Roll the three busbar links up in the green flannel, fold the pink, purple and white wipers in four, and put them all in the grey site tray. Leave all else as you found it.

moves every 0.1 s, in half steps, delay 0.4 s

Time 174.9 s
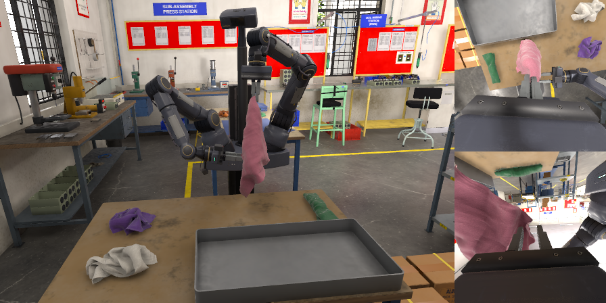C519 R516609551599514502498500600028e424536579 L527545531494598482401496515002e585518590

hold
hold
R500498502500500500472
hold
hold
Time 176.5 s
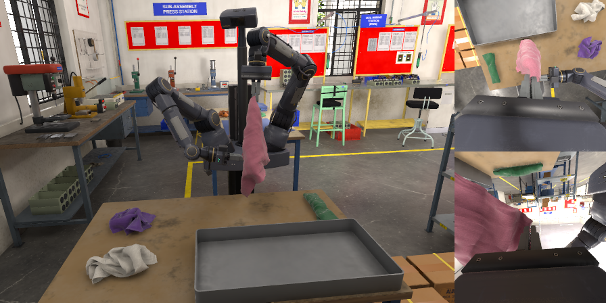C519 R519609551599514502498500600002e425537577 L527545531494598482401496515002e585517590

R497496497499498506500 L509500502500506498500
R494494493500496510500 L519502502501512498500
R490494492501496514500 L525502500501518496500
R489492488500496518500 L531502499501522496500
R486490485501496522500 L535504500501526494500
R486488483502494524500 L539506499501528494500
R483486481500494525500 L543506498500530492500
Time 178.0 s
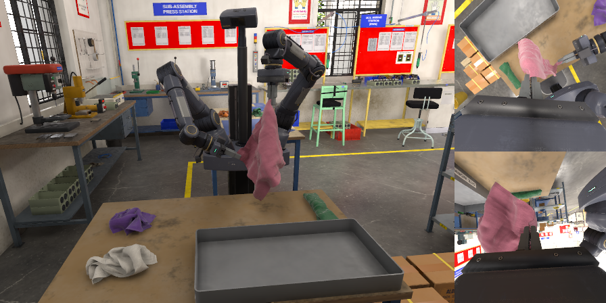C519 R512605543588546509491497600002e436520587 L542548529496599485416505553002e595519592

R491466473495498524500 L548520503502530493500
R494464475493500522500 L544520504504530493500
R494466477495500522500 L538520503504528493500
R495468481497500521500 L532520503503526495500
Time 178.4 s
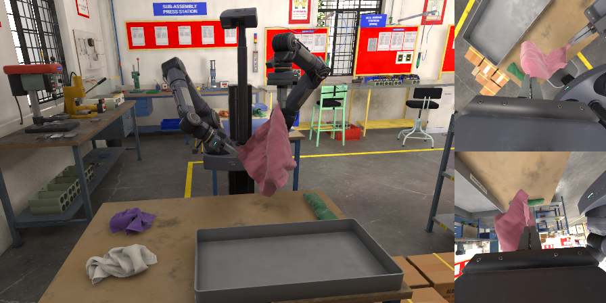C519 R510599537578561509490498599002e441516590 L553552529498599488431507572002e601521593

R496468483497498523500 L527522502503524495500
R498466482495498524500 L523524501505522495500
R500464484496500526500 L519528502507522494500
R498464484496500526500 L519530502507524494500
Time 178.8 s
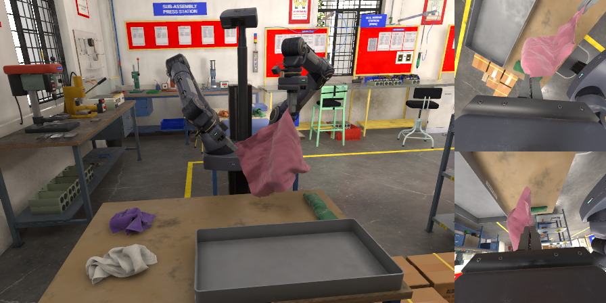C519 R508593532569572507490500599002e445513593 L561556529500600491446508584002e605522595

R498462484496500526500 L521530503505524495500e516518488
R498462484498500525500 L519528504505522495500e514518488
R499466486497500523500 L517528502507520494500
R499468488497500521500 L515526501507518494500
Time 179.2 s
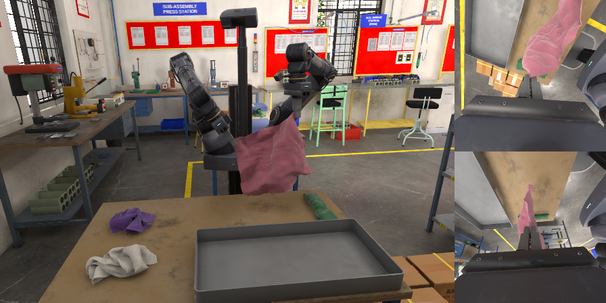C519 R507586527554584506489500599002e449511594 L567561529503600494463506593002e608523595

R500472490498500519500 L511524503505516497500
R500474492498500517500 L509520504503514497500
R499482496498500511500 L507514502503510497500
R500488498499500506500 L502508501
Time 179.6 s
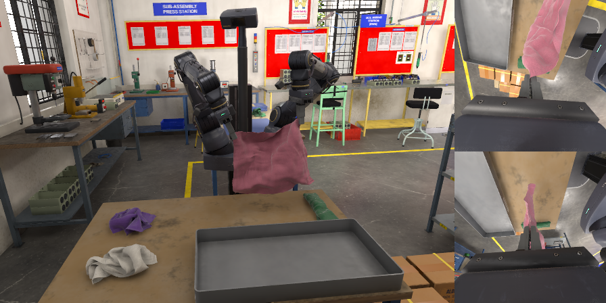C519 R507579524540592504489500599002e454510593 L571567529506600497477504597002e611527593

L500502502502502500500
hold
hold
hold
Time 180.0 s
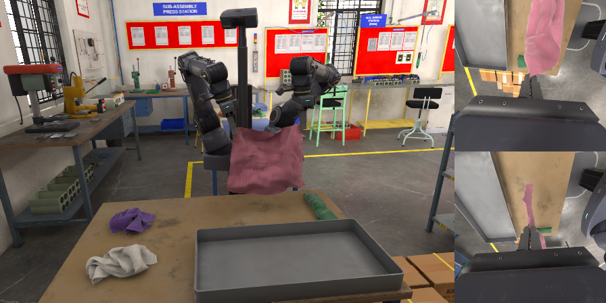C519 R507574522528596503489500599002e458510591 L573572529508600500487501599002e612528592

hold
L499498502
R499498502 L497498503
hold
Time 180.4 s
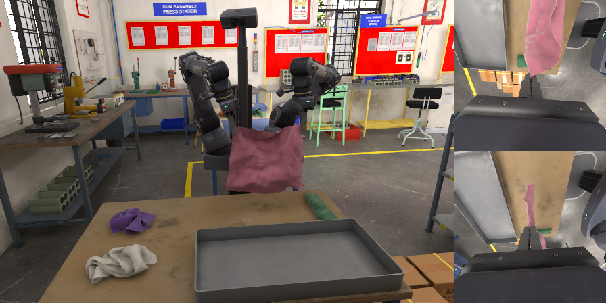C519 R507573521526597503490500599002e459511591 L574573529509600501489500599002e612528592

hold
R499500502
hold
hold
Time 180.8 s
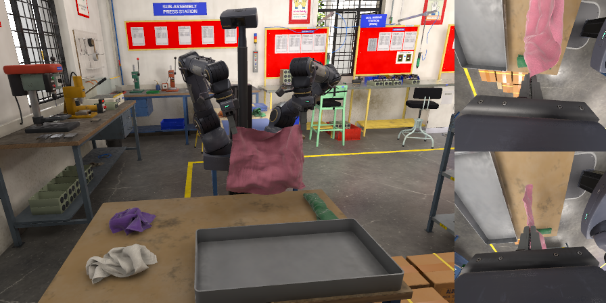C519 R507573521526597503490500599002e459511591 L573573529509600501489500599002e612528592

hold
hold
hold
hold
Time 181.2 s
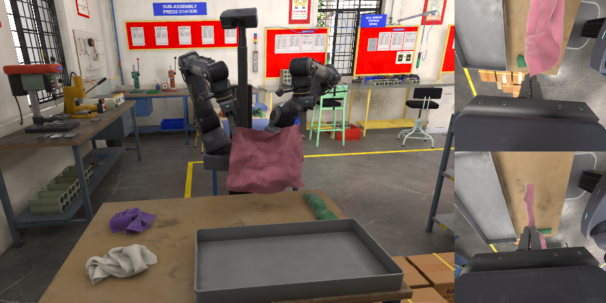C519 R507573521526597503490500599002e459511591 L573573529509600501489500599002e612528592

hold
R498500499 L500502498
R496504493 L501506494
R492512485 L501512487
R491518482 L502516483
R488522476 L505522478
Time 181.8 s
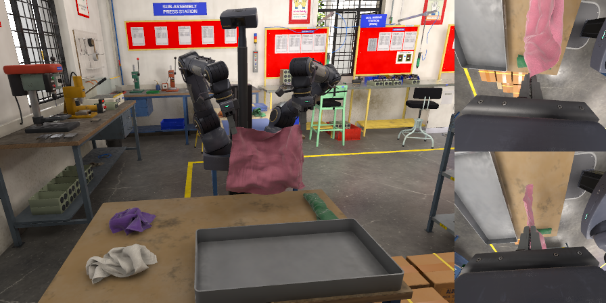C519 R507573521526597503490500599002e459511591 L573573529509600501489500599002e612528592

R487524472 L506524474
R490528474 L504528474
R490530474 L504530474
R492530477 L503530479
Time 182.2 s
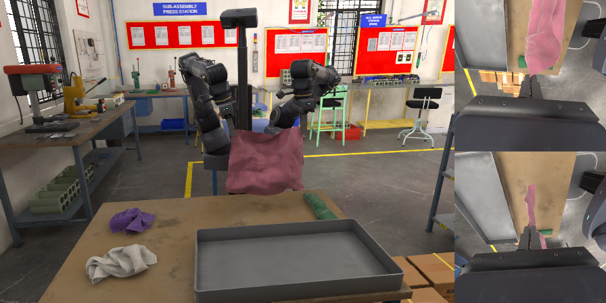C519 R506575518526597503489500599002e459512589 L573575526509600501489499599002e611530590

R493530481 L502530483
R497530488 L502530489
R498530492 L502530493
R501532494 L501532494e507520488
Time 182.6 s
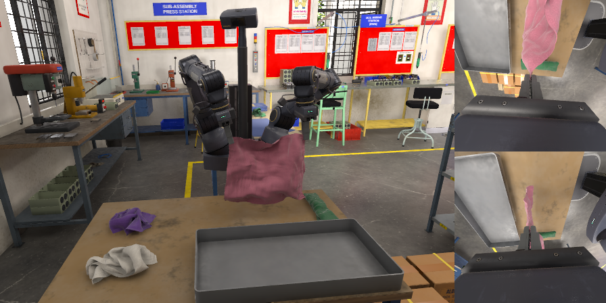C519 R504581512526596503490500599002e460515584 L575581520509600502489499599002e610533586

R501536496 L501536494
R501536496 L501538496
R499538496 L501538498
R500536498 L500536498
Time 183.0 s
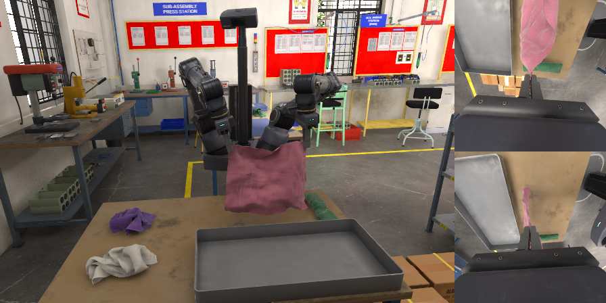C519 R503588509526596503490500599002e461517580 L575587517509600501489500599002e611536583

R500536500 L500534498
R499532504 L499532504
R498532511 L498532511
R499528521 L497528521
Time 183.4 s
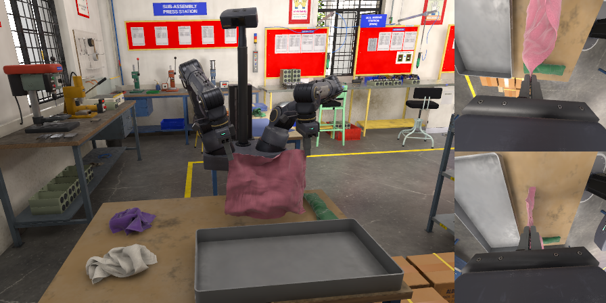C519 R503594508526597503489500599002e461519577 L575594516509600501489500599002e612539581

R496526528 L497526530
R496524534 L496526536e519504512
R495528540 L495528540e522506513
R495528540 L495526540
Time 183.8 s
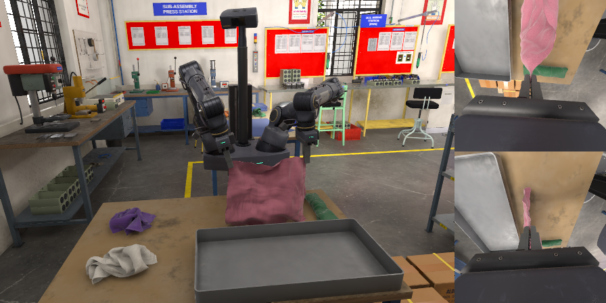C519 R503602507526597503490500599002e461520576 L575602516509600501489500599002e613541581

R493528541 L495526540
R495526538 L495528538
R495530540e487496507 L495530538
R495530540e487498507 L495530540
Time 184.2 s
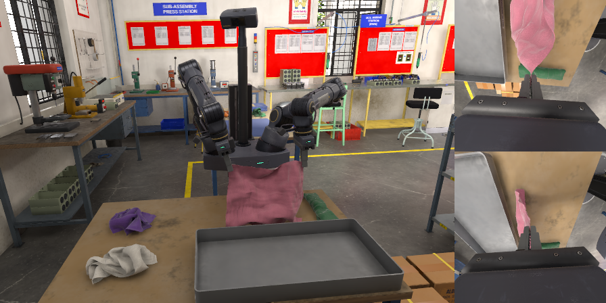C519 R503608513526597503490500599002e460518578 L575608521509600501489500599002e617542583

R494530543 L494530543
R494530543 L494530543
R494532545 L494530545
R496530542 L496530542
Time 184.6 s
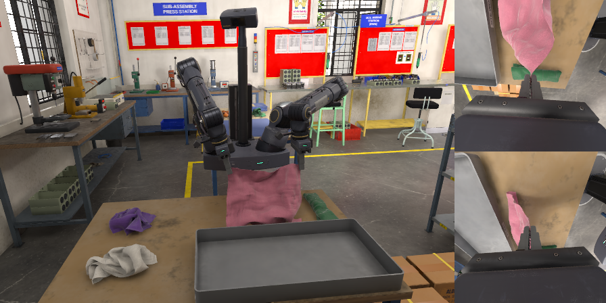C519 R501615522526597503490500599002e458517581 L574615530509600501489500599002e620541587

R496530542 L496530542
R495528540 L495530540e512508505
R495528538 L495528538
R495532540 L495532540
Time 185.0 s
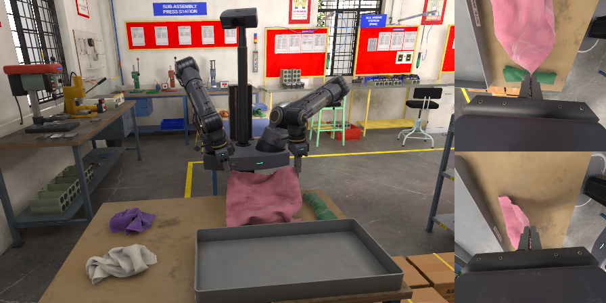C519 R501621530526597503490500599002e456516583 L573621538509600501489500599002e622540589

R496532542 L496532542
R494534545 L494532545
R493530541 L493530541
R494528536 L494528536
